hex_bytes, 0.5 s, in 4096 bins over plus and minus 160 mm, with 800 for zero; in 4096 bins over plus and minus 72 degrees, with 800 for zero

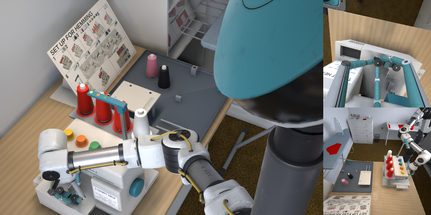R -281 1367 901, 8 99 7, -70 1 72, 18, tips 0 -15 197, 20 5 199, -10 6 198. Base. Camera 2243, 0 72 69, 100 0 0

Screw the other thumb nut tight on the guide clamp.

8097FB7FC800800800DF77FA7A18178C081C83577D870830800800800
